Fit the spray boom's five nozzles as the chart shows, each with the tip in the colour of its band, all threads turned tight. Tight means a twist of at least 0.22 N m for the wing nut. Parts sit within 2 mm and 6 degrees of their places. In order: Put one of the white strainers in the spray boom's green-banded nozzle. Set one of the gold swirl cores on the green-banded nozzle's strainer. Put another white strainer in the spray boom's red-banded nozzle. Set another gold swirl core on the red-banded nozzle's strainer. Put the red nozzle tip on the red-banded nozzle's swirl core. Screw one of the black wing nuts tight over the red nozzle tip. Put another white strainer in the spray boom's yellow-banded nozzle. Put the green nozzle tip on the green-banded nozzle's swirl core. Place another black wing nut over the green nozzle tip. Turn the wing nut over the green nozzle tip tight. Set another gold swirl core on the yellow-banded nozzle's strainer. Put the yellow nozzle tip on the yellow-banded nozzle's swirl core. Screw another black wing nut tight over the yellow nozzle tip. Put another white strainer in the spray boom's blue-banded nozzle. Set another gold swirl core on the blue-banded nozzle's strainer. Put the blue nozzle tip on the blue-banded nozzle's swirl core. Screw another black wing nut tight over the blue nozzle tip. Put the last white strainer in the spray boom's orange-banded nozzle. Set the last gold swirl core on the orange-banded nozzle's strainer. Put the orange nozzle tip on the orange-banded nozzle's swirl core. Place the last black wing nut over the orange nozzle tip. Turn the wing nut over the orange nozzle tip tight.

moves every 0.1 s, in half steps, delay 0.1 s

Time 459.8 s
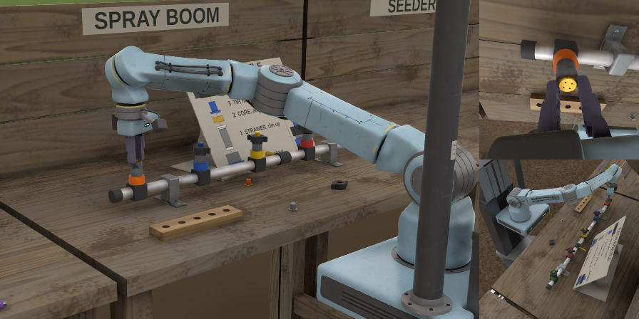C515 R441602640501600500550500587019e519565652

R500500500500500500507
hold
hold
hold
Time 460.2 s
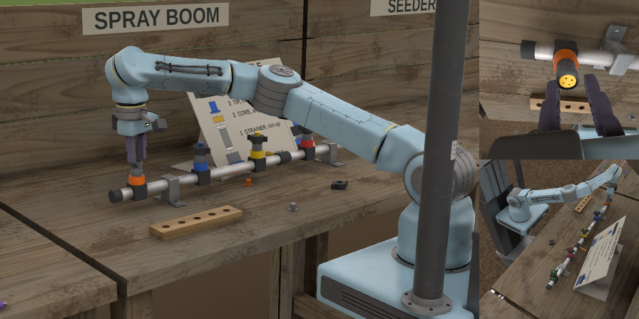C515 R441602640501600500550500587026e519565652

R498500499
R499496497
R504486499500502500500
R512476502500506500494
R523478508497522497500
